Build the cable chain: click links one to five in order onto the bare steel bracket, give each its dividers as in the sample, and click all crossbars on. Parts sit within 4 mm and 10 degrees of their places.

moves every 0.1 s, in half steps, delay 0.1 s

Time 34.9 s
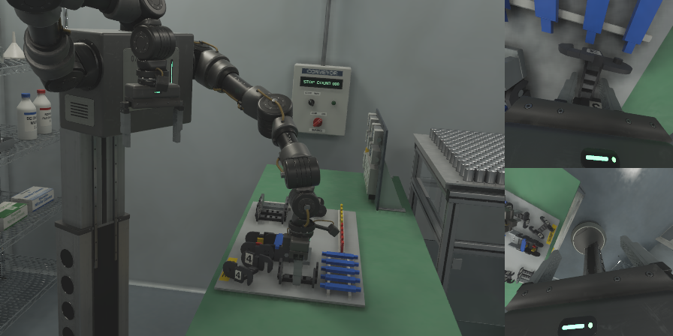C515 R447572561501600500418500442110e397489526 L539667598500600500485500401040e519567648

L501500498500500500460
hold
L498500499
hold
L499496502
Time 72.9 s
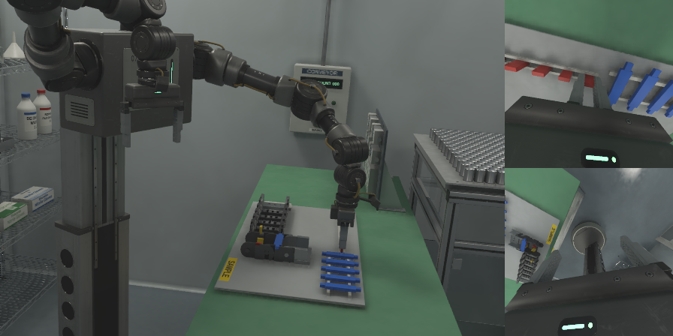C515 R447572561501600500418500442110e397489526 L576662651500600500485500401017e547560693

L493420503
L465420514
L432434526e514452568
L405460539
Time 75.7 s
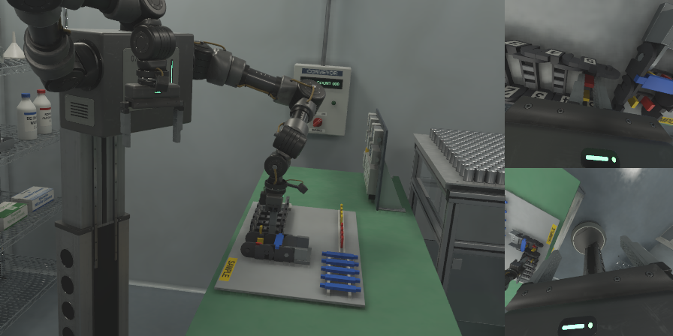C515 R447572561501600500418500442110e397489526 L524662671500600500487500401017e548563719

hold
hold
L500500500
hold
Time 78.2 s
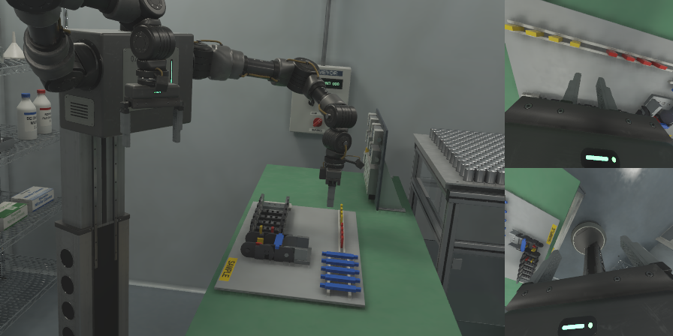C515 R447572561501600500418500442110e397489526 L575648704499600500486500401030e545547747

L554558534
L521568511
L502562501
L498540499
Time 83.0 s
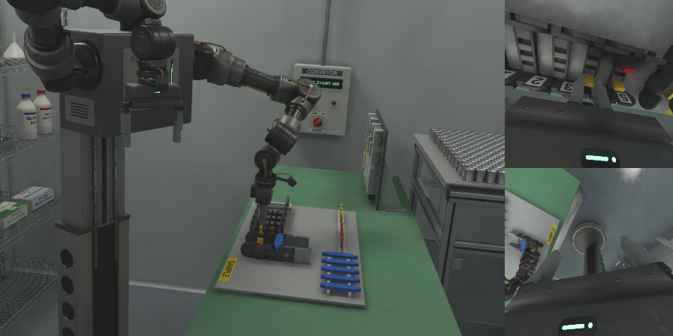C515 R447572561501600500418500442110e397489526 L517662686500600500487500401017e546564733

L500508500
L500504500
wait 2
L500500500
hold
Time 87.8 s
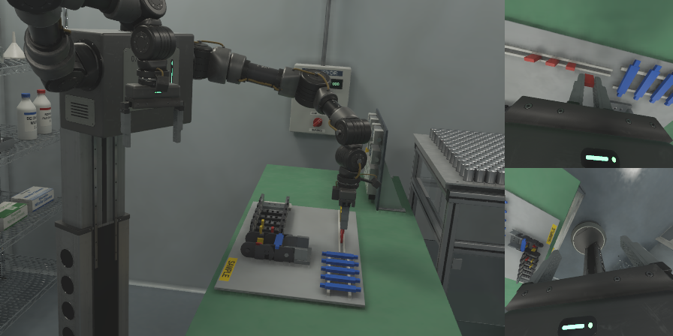C515 R447572561501600500418500442110e397489526 L577649661500600500485500401017e550553707

L406462545e501476581
L392484552499498502500
L383498554
L383500554
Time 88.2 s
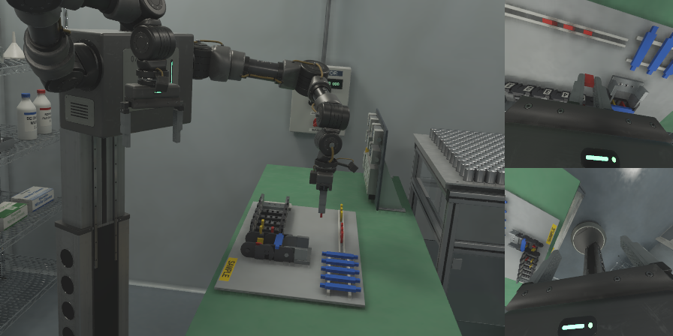C515 R447572561501600500418500442110e397489526 L558642670501600500486500401017e551547722

L382504553
L384508553502498501500
L398524547e492520521
L415548539
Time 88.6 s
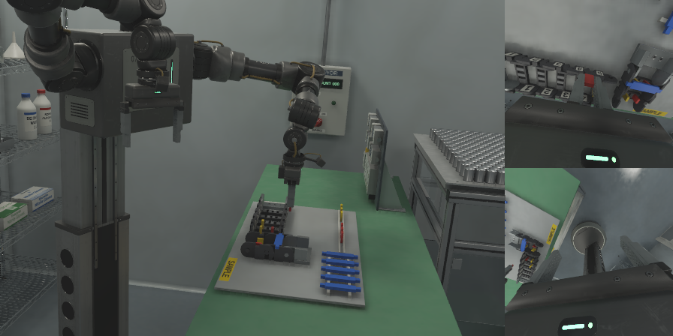C515 R447572561501600500418500442110e397489527 L535643681501600500487500401017e549549734

L448564522
L478572510
L499560502
L502542501
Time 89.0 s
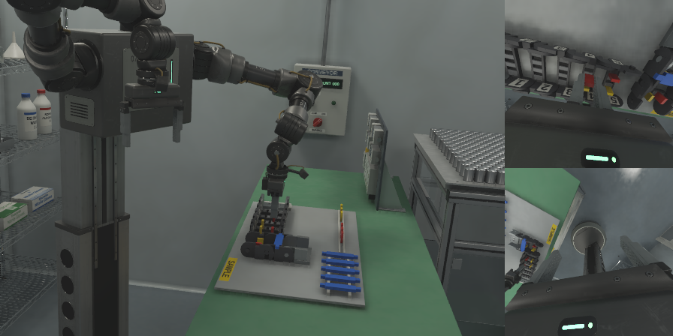C515 R447572561501600500418500442110e397489526 L526656685500600500487500401017e547557735

L500520500
L500506500
hold
hold
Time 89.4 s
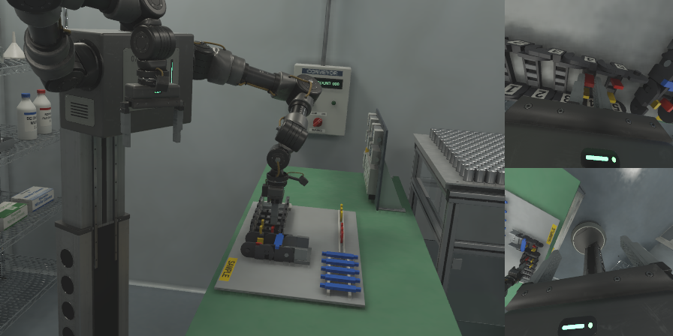C515 R447572561501600500418500442110e397489526 L526660685500600500487500401017e546561735

hold
L500500500
L498502499
L498504499
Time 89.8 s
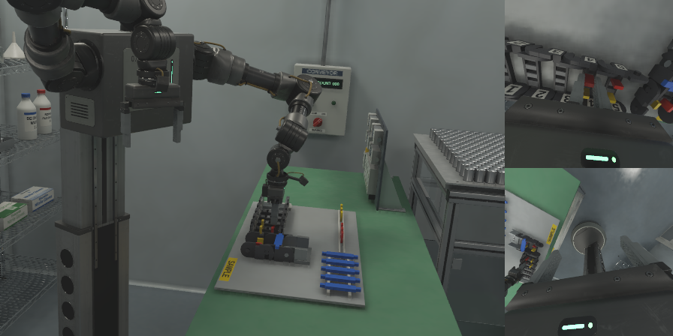C515 R447572561501600500418500442110e397489527 L526660685500600500487500401017e546561735

L498508499
L500512500
L500512500
L500512500
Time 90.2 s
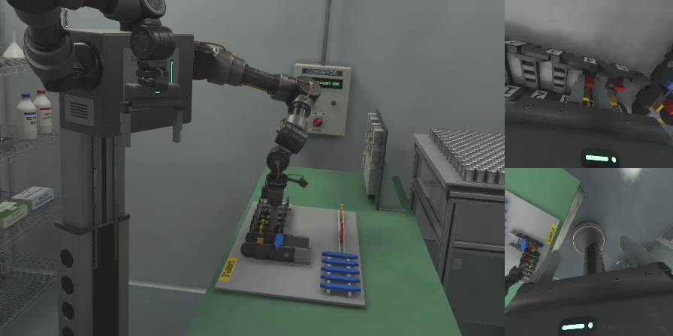C515 R447572561501600500418500442110e397489527 L526662685500600500487500401017e546562734

L500510500
hold
hold
hold
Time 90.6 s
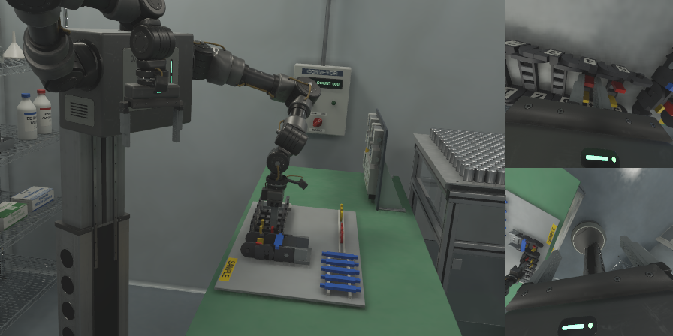C515 R447572561501600500418500442110e397489526 L526663685501600500487500401017e546563734

L502500501
hold
hold
hold
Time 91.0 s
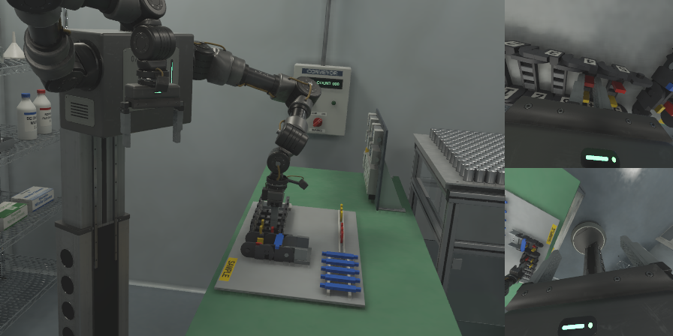C515 R447572561501600500418500442110e397489526 L526663685500600500487500401017e546563734

L500500500501500498513
hold
L501502498500500500500
hold
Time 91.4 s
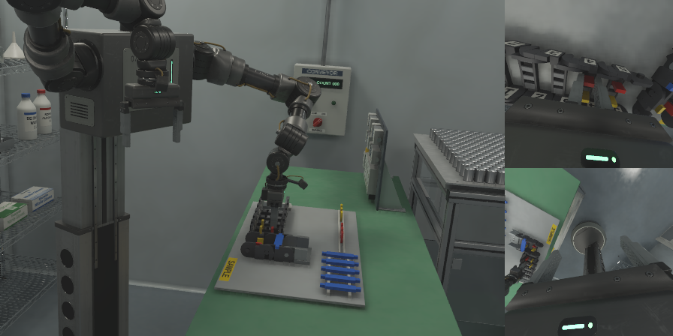C515 R447572561501600500418500442110e397489527 L526663685501600501487501401027e546563734

L500500500
L497486501
L497466501
L507444504
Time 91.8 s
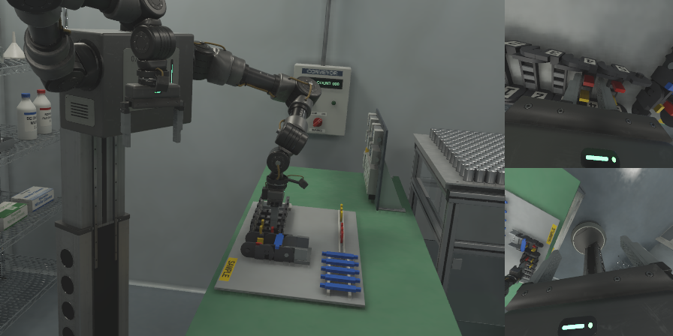C515 R447572561501600500418500442110e397489527 L526661685500600500487500401030e546563734

L520428513
L549436531
L582462549
L604486563
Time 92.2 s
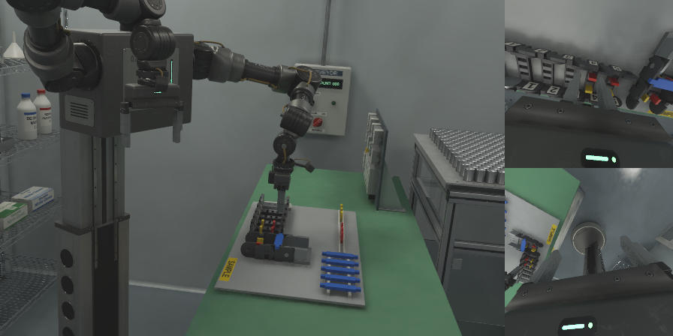C515 R447572560501600500418500442110e397489526 L533649689501600500487500401030e546554740

L615496569499502502500e480470563
L613500568
L614498567
L612498566
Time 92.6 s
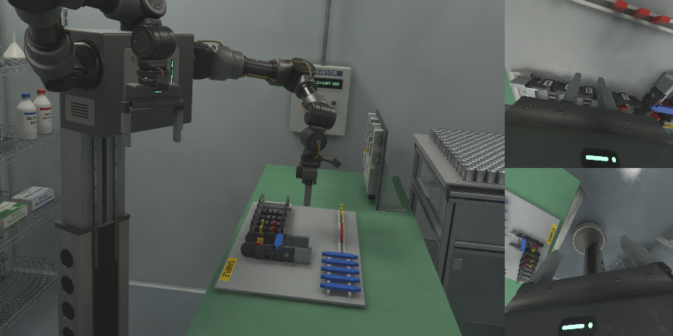C515 R447572561501600500418500442110e397489526 L556648703499600500486500401030e543548752

L612500566
L611510565
L601526561501502498500
L576548545
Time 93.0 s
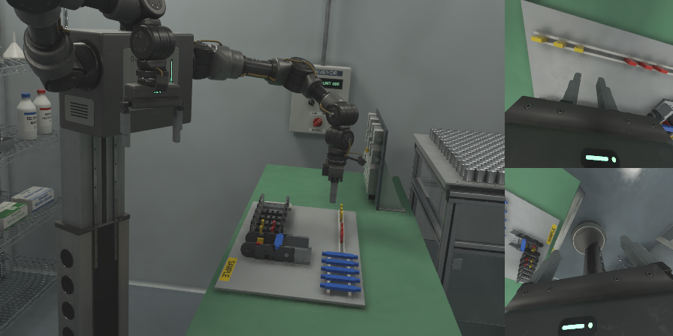C515 R447572561501600500418500442110e397489526 L579649716499600499486499401030e542548753

L538566522
L510566504
L498552499
L497530498
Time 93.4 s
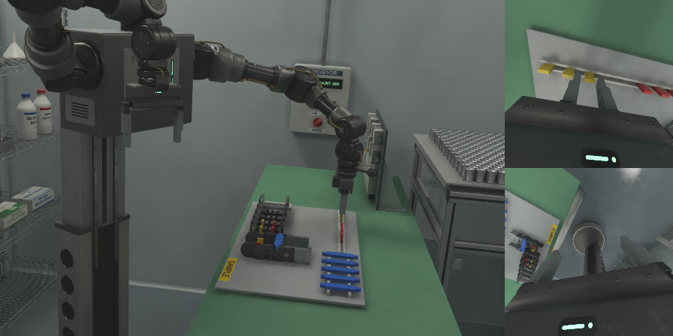C515 R448572561501600500418500442110e397489526 L587661720499600500485500401030e544555746

L497512501
hold
hold
L500500500500500500470
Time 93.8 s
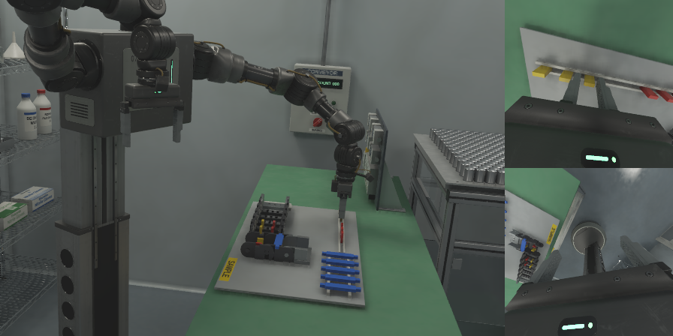C515 R447572561501600500418500442110e397489526 L587664720500600500485500401030e544557745

hold
hold
L498500499
hold
L500488500
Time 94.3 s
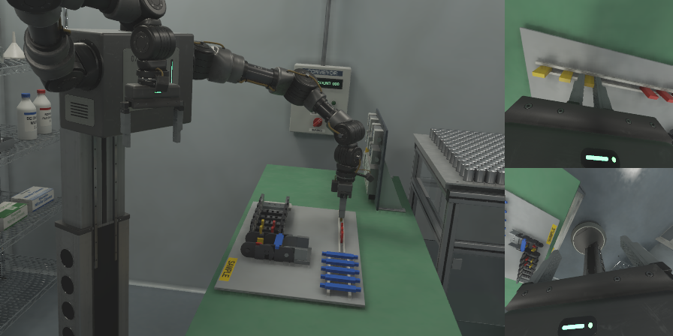C515 R447572561501600500418500442110e397489526 L587664720500600500485500401017e544557745

L500468500
L500440500e498458522
L497420501
L476416492
